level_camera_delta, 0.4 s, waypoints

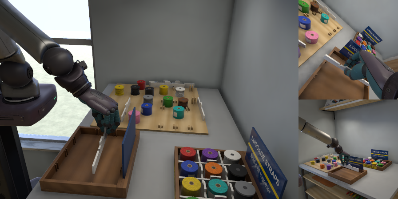R -123 370 601, 0 100 1, 100 0 -7, 2, tips 15 38 124, 24 55 125, 6 55 125, -10 41 61, -22 40 55. Base. Camera 455, 1 41 91, 100 -2 0

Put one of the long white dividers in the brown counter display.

R505514482499501500498t501504499i499498499m500498499r500499500l500500500 B500499500
